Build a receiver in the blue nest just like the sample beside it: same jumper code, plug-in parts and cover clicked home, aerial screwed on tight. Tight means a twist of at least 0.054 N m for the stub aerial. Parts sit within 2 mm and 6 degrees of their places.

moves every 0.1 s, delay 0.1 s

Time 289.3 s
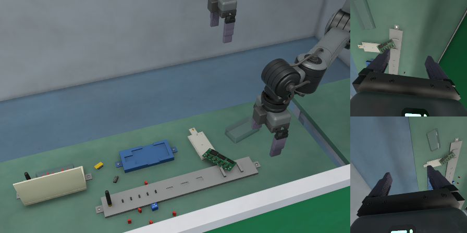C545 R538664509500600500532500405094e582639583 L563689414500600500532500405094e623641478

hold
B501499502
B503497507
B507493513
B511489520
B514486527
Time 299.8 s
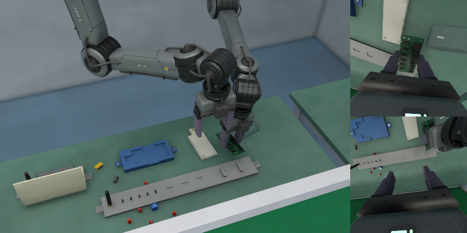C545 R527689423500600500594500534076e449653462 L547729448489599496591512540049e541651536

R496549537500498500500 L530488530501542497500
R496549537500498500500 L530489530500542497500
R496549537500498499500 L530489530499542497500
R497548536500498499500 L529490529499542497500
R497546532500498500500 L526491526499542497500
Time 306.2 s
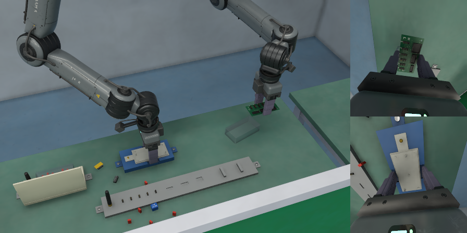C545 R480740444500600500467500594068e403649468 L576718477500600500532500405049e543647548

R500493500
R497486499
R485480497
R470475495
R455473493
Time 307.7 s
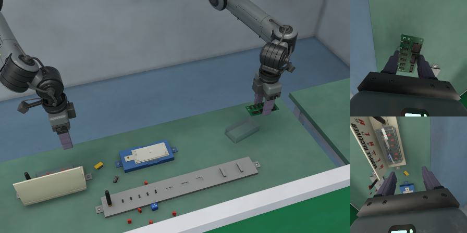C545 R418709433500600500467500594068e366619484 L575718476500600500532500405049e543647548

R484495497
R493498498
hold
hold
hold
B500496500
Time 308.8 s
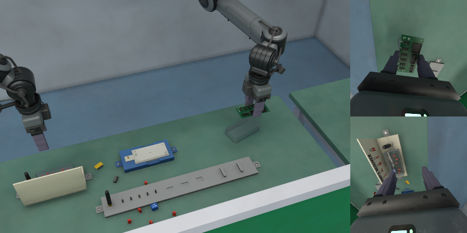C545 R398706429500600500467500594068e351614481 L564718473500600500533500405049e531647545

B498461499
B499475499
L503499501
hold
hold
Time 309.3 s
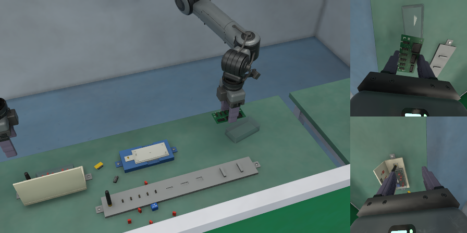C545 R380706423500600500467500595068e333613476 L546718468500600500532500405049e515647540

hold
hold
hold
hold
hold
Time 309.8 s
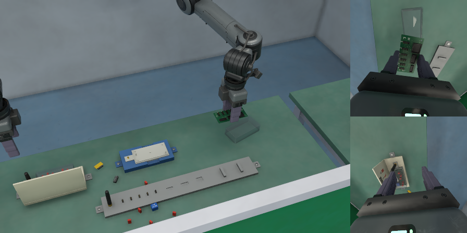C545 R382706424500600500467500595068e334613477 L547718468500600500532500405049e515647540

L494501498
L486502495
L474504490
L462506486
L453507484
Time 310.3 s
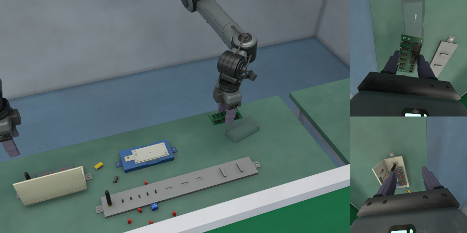C545 R381706424500600500467500595068e334613477 L541719466500600500532500405049e520646543

L447507482
L445507481
L445507481
L445507481
L446508481
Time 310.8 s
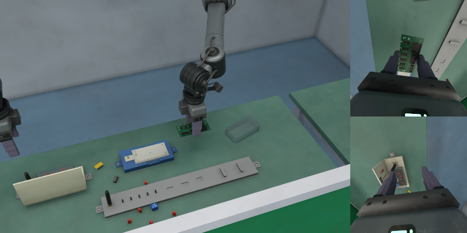C545 R381706424500600500467500595068e334613477 L513723456501600500532500405049e537648537

L446509481
L448510482
L456512485
L467513488
L481514493
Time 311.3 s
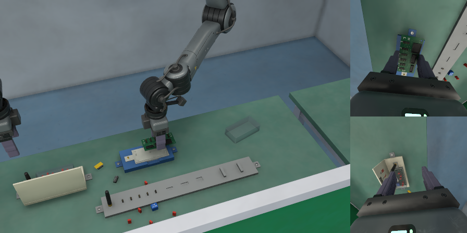C545 R381706424500600500467500595068e334613477 L485729446501600500532500405049e536653516

L491513497
L497509500
L499505500
L500503500
hold
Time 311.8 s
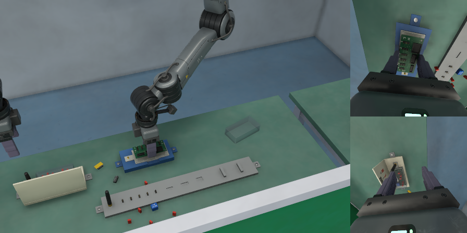C545 R381706424500600500467500595068e334613477 L479735444500600500532500405049e535654509

hold
L501503500
L501506500
L501507500500499500500
L501505500
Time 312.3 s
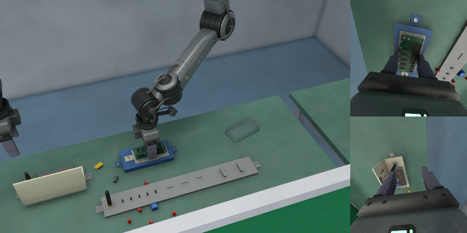C545 R381706424500600500467500595068e334613477 L480737444500600500532500405049e535654509

hold
hold
L500501500500500500510
L500501500500500500509
hold
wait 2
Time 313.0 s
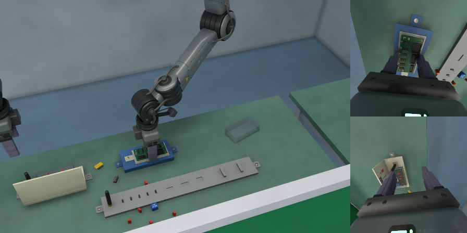C545 R381706424500600500467500595068e334613477 L480738444500600500533500406056e535654508

hold
hold
hold
L500494500
L500488498500500500463
L499483489500498500500
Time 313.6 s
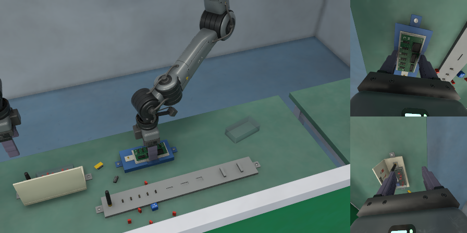C545 R381706424500600500467500595068e334613477 L480736444500600500533500406051e535654509

L499482477500495500500
L499485456499491500500
L500491437497489500500
L497502430495488501500
L493503507500503500503 B500500500
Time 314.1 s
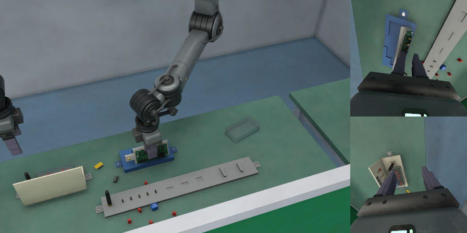C545 R383707425500600500467500595068e334613477 L482726429501600503543503410021e524655505

B499500500
L500497529502504499500
hold
hold
hold
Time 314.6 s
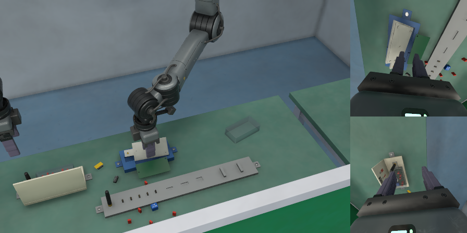C545 R382706424500600500467500595068e334613477 L480727436501600504539503408025e526655507

hold
L504502497505501502533
L508504493509502505500
L513507486512503506500
L518510484514504506500
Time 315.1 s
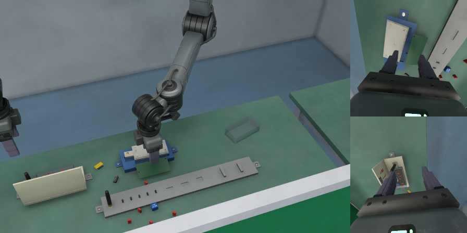C545 R381706424500600500467500595068e334613477 L482728433496599513537513408058e520655506

L514512487513504506500
L508512494511503504500
L504509499506502502500
L501505500
hold
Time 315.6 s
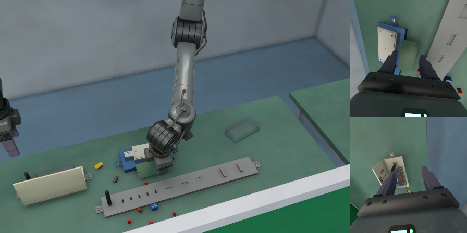C545 R382706424500600500467500595068e334613477 L487734428489594531530533410058e511653492

hold
hold
hold
L500505502
L499509504
L499510504499500500500
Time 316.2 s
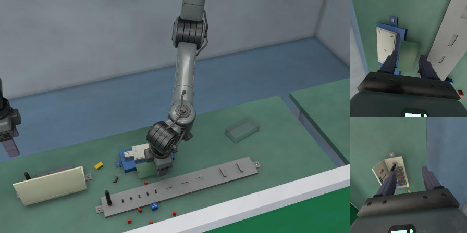C545 R381706424500600500467500595068e334613477 L487736429490594531530533410058e511653492

L499510504
L500508503
L500505501
hold
hold
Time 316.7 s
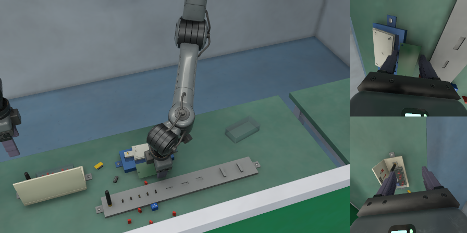C545 R382706424500600500467500595068e334613477 L487740430490595530530532410058e513653492

L500500500500500500488
hold
hold
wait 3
L499500500500500500496
Le505498492
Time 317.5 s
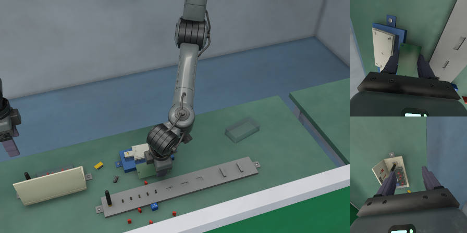C545 R382706424500600500467500595068e334613477 L487740430490595530530532410049e513653492

Le508497487
L501500500e509498486
Le509498485
Le510497484
Le511495482
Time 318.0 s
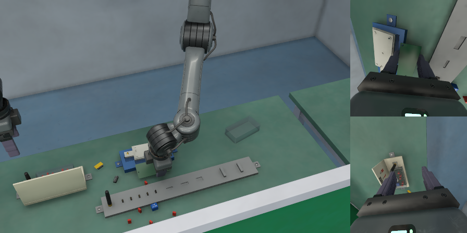C545 R382706424500600500467500595068e334613477 L487740430490595530530532410049e517652486

Le512495482
Le513494481
Le513494481
Le513493481
Le513492482
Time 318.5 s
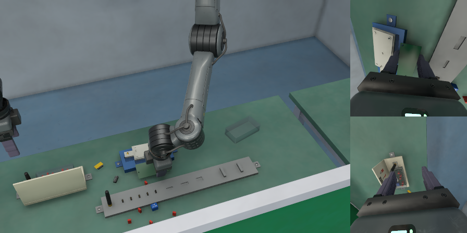C545 R382706424500600500467500595068e334613477 L487740430490595530530532410049e524649476

Le512491482
Le512491482
Le511491483
Le510490483
Le510489483
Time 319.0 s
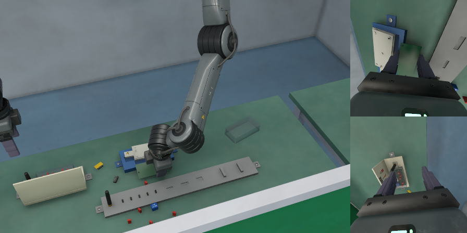C545 R382706424500600500467500595068e334613477 L487740430490595530530532410049e531645467

Le509489483
Le507489483
Le506488484
Le506487484
R503501501500500500508 L500497500e506488485
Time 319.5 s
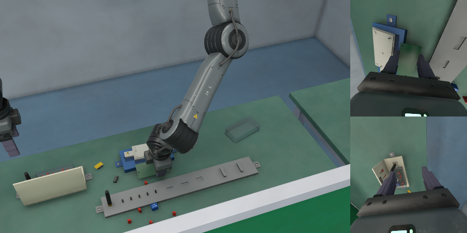C545 R381706424500600500467500595068e334613477 L487740430490595530530532410049e536638458

R510502502 L500491500e508491490
R521504505 L501485500500500501500e513494496
R536508508500501500500 L502479501499500503500
R549511510e520529488 L505476502497499508500
R555512512500501500500e523530482 L511473504492497516500
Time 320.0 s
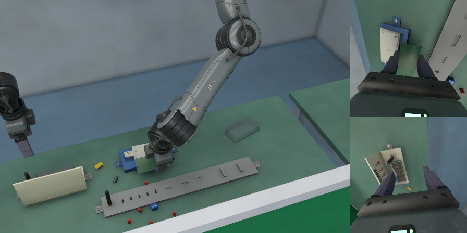C545 R391708426500600500468500595076e338619475 L487734430488595529530532410049e543634454

R556512513501501500500e534537492 L516470506488495524500
R558512514501501500500e546543501 L520467508485494530500e572495572
R561512514e550540501 L523464509483493534500
R561512514500501500500e550534500 L525463508482493536500
R561512513500502500500e551528508 L526463507481493536500
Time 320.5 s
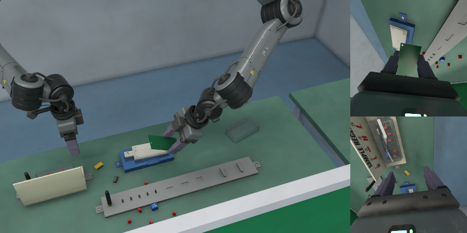C545 R426716434500600501470499595076e358639472 L497714435439580502525522406049e577631484

R560513512e546521511 L525465507480493535500
R560513514501501500500e535515498 L524468507480493535500
R559513513500501500500e529512479 L520473504481493535500
R558514511500501500500e529510468 L516477502482494533500
R553516511500502500500e531508469 L511484502487495525500
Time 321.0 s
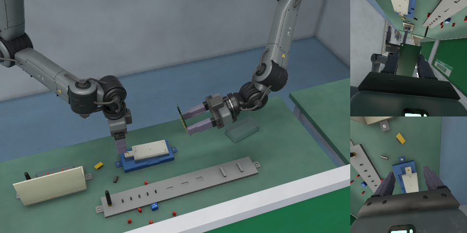C545 R459723442499600501472499596076e382651470 L509697438406522473528505404049e589623510

R547516511e531506472 L508491502492496516500
R535516509 L504497501496498507500
R523514505
R510511502 L499500499
R503507501
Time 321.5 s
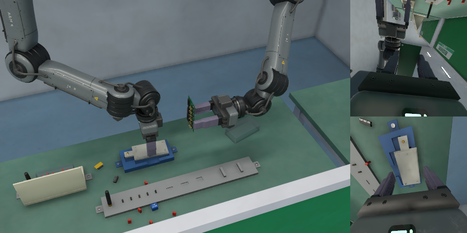C545 R479731446499600501473499596076e397654457 L512693439405500468532500405049e586627511

R499503500
hold
hold
R500501500
R500505501
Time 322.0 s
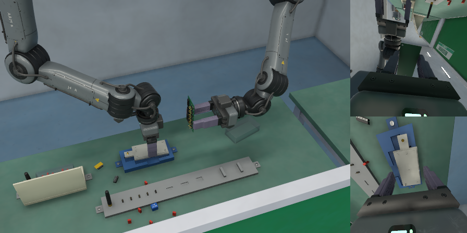C545 R479732446499600501474499596076e398653455 L512693439405500468532500405049e586627511

R500509501500501499500
R500510501
R500510500499500500500
R500508501
R500504500
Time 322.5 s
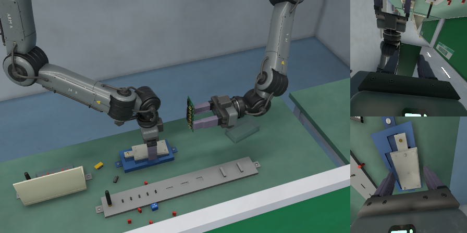C545 R480737447500600501474499597076e398653452 L512693439405500468532500405049e586627511

R499502500
hold
hold
R500500500500500500480
hold
hold
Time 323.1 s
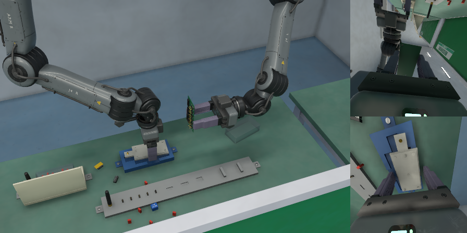C545 R479738447500600500474500597076e398653451 L512693439405500468532500405049e586627511

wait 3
R500500500500500500496
hold
hold
R500496500
R500492499500499500500
R501490495500497500500
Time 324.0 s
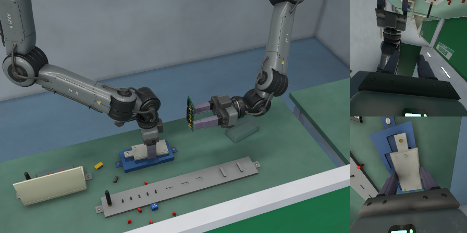C545 R479737447500600500474500597059e398653451 L512693439405500468532500405049e586627511

R502491491500495500500
R501497493500496500500
R500504497500498500500
R500506499
R501504499
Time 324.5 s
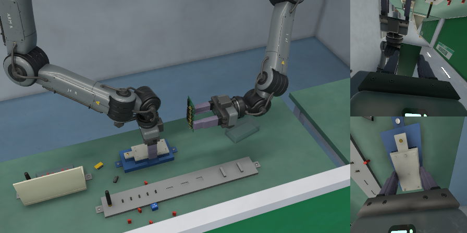C545 R480735444500600501469499595059e398653451 L512693439405500468532500405049e586627511

R500502500
hold
hold
hold
R500504500
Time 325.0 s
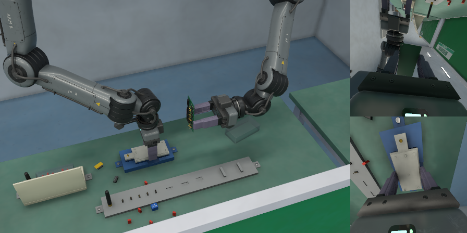C545 R480736444500600501468500595059e399653451 L512693439405500468532500405049e586627511

R500508501
R500508500
R500505500
R500503500
hold
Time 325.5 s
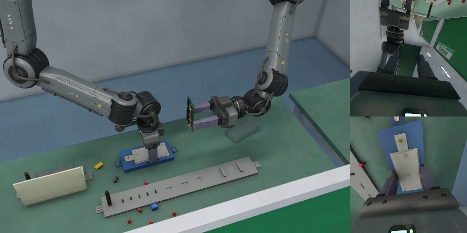C545 R480739444500600500468500595059e399653449 L512693439405500468532500405049e586627511

hold
R500501500500500500510
R500501500500500500509
hold
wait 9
R500494501
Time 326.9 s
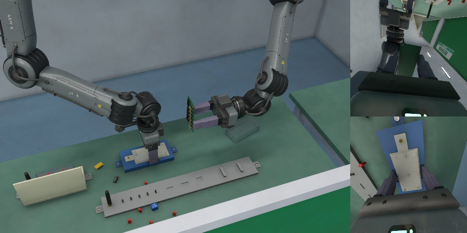C545 R480740444500600500468500595068e399653449 L512693439405500468532500405049e586627511

R500487501500500499496
R502482499501500496500
R505477497503500491500
R512470496506500481500
R517464494509500471500
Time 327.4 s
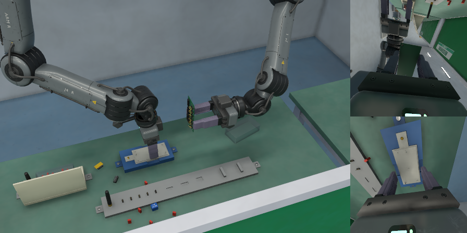C545 R481732444507600503468500595064e395653452 L512693439405500468532500405049e586627511

R519459492511500466500
R522455492512500464500
R524454492513499463500
R524453492513500462500
R523454492512500462500
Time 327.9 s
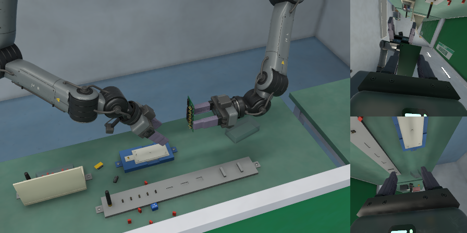C545 R492709440563575522468500595064e379649454 L512693439405500468532500405049e586627511

R522457493512500462500
R520462494512500464500
R518469496511500467500
R515480498508500476500
R513489500505500487500
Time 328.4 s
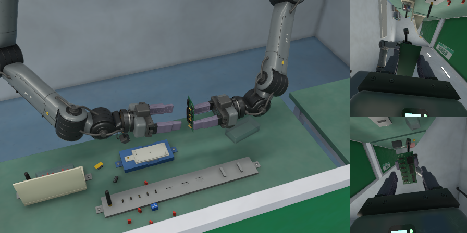C545 R503687437594513532468501595064e381650455 L512693439405500468532500405049e586627511

R509495502502501494500
R506499502
hold
hold
hold
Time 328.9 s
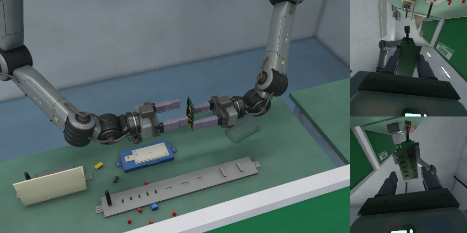C545 R507684437595500532468501595064e386651455 L512693439405500468532500405049e586627511

hold
R505500502501499500500
R510500504
R512500504
R511500504500499500500
